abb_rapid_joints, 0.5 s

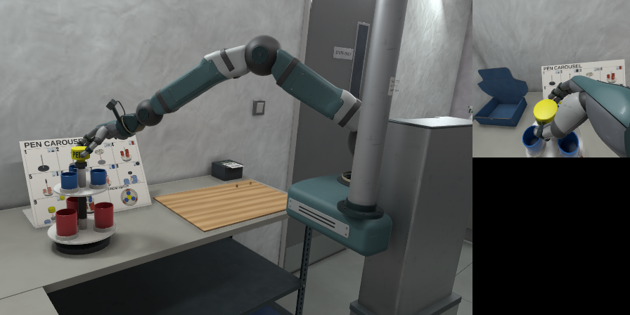R joints -41 50 75 -3 63, 635 549 291, 5 75 -66, 100 -8 -2, 62, tips 15 8 124, 22 86 126, 4 85 125. Torso joints 772. Camera -502 788 564, 80 -55 -24, -55 -83 7
MoveAbsJ [-41.0,50.5,74.5,-2.7,63.1], vmax, fine, tool0;
g_MoveTo 62.4;
Set_thumb [15.1,7.9,124.2];
Set_index [21.6,85.6,125.6];
Set_middle [3.8,85.0,125.4];
Set_torso [771.6];

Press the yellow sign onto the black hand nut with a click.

MoveAbsJ [-39.2,41.1,81.0,0.0,63.2], vmax, fine, tool0;
Set_thumb [15.1,8.1,124.2];
Set_index [21.6,85.8,125.6];
